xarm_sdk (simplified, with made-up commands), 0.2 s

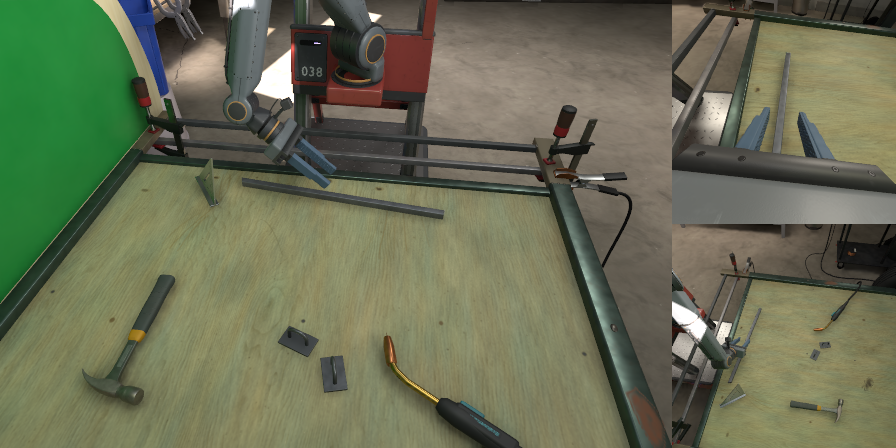R 502 -38 82, 9 78 -62, 99 -12 0, 52. Camera 1440 112 793, -73 -10 -68, -14 99 0
arm.set_servo_cartesian([502.2, -38.3, 81.9, -179.8, -51.8, 83.2])
arm.set_gripper_position(345)

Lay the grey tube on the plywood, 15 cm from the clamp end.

arm.set_servo_cartesian([501.7, -30.8, 72.8, -179.8, -51.8, 83.1])
